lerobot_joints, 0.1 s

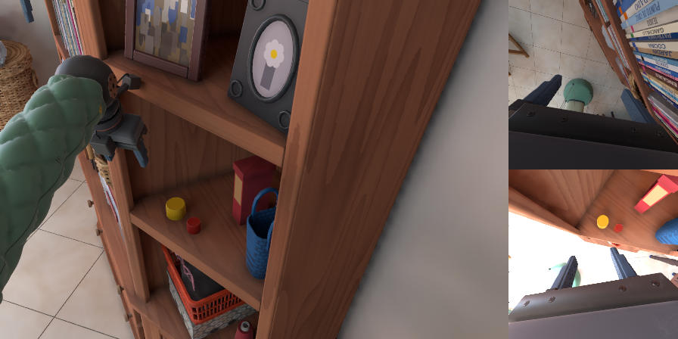R joints 47 122 -34 125 113 -70 10, 465 -626 261, 36 2 -93, 7 -100 1, 61. L joints 118 14 -97 73 -64 98 -120, 827 -81 342, 0 0 -100, 0 -100 0, 110. Torso joints 609. Camera -60 -995 754, 75 16 -64, 27 -96 7
{"right_j1.pos": 47.1, "right_j2.pos": 122.5, "right_j3.pos": -34.3, "right_j4.pos": 124.9, "right_j5.pos": 113.3, "right_j6.pos": -70.5, "right_j7.pos": 9.8, "right_grip.pos": 55, "left_j1.pos": 118.0, "left_j2.pos": 13.5, "left_j3.pos": -96.7, "left_j4.pos": 73.3, "left_j5.pos": -64.1, "left_j6.pos": 97.6, "left_j7.pos": -120.1, "left_grip.pos": 100, "t1.pos": 609.1}

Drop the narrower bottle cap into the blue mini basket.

{"right_j1.pos": 53.3, "right_j2.pos": 122.7, "right_j3.pos": -46.5, "right_j4.pos": 126.1, "right_j5.pos": 108.8, "right_j6.pos": -58.3, "right_j7.pos": 4.9, "right_grip.pos": 55, "left_j1.pos": 118.0, "left_j2.pos": 13.6, "left_j3.pos": -96.7, "left_j4.pos": 73.3, "left_j5.pos": -64.1, "left_j6.pos": 97.7, "left_j7.pos": -120.2, "left_grip.pos": 100, "t1.pos": 609.6}
